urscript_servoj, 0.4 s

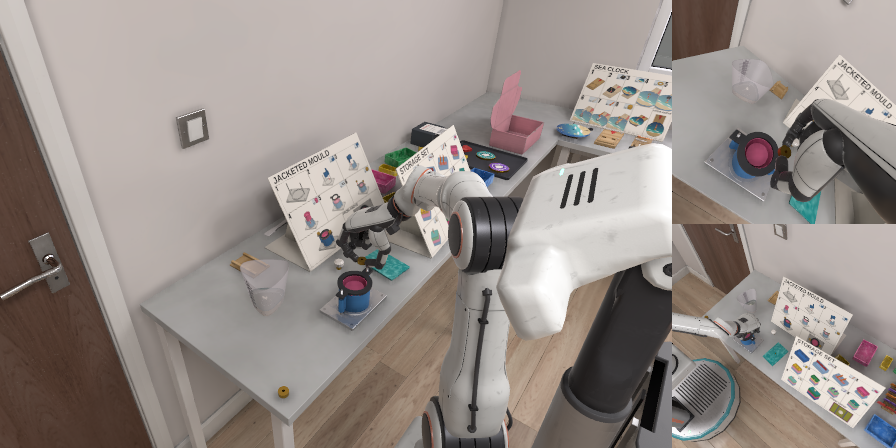R joints 51 6 110 26 58 -93, 481 -322 119, 0 3 -100, 100 7 0, 9, tips 24 45 154, 25 86 156, 9 65 89, -14 61 79, -31 60 72. Torso joints 368. Base. Camera -31 475 879, 50 -66 -56, -80 -60 1
servoj([0.8909, 0.1018, 1.9264, 0.4544, 1.0099, -1.6312])
rq_move(238)
set_thumb([0.024, 0.045, 0.154])
set_index([0.025, 0.086, 0.156])
set_middle([0.009, 0.065, 0.089])
set_ring([-0.014, 0.061, 0.079])
set_little([-0.031, 0.060, 0.072])
set_torso([0.368])
set_base([0.000, 0.000, 0.0000])

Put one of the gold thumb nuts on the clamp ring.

servoj([0.9061, 0.1301, 1.9451, 0.4977, 0.9018, -1.5934])
rq_move(255)
set_thumb([0.026, 0.049, 0.152])
set_index([0.026, 0.081, 0.154])
set_middle([0.009, 0.064, 0.090])
set_ring([-0.015, 0.062, 0.079])
set_little([-0.030, 0.060, 0.072])
set_base([0.000, 0.000, -0.0002])
